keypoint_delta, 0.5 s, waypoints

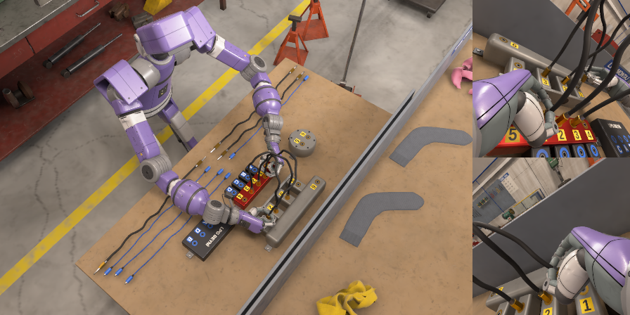R 92 1532 748, 75 40 53, 58 0 -81, 0, tips 18 38 105, 19 55 107, 6 45 63, -10 43 56. L 70 1573 940, -61 38 -69, -78 -12 62, 0, tips 17 -38 105, 19 -55 109, 6 -46 62, -10 -44 55. Base. Camera 1639, -2 84 55, 100 3 0

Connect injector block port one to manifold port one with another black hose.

R498513499500499503505499495t504526481i506474479m500499501r500499501 L501505502497500502504501497t505473479i506527476m500500500r500500500 B500500500
